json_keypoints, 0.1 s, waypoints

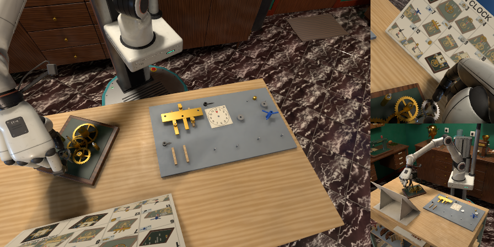R 516 -465 80, 3 0 -100, 99 -13 3, 20, tips 24 38 155, 24 94 157, 9 64 89, -14 61 80, -32 60 72. Base. Camera 870 -300 661, -38 30 -87, 55 83 5
{"arm": {"points": [512.0, -464.3, 200.3, 496.2, -462.0, 79.7, 535.5, -467.1, 81.0], "thumb": [24.1, 37.8, 154.8], "index": [24.1, 93.9, 156.9], "middle": [8.9, 63.6, 89.1], "ring": [-14.1, 60.9, 79.6], "little": [-31.6, 59.6, 72.1]}, "base": [0.0, 0.0, 0.000]}

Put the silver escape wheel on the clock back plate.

{"arm": {"points": [511.5, -465.3, 199.0, 503.8, -463.9, 78.7, 527.8, -466.9, 79.5], "thumb": [23.7, 43.9, 152.8], "index": [25.1, 86.9, 153.9], "middle": [8.9, 63.7, 89.0], "ring": [-14.4, 60.5, 80.1], "little": [-31.1, 59.6, 72.0]}, "base": [0.3, 0.0, 0.000]}
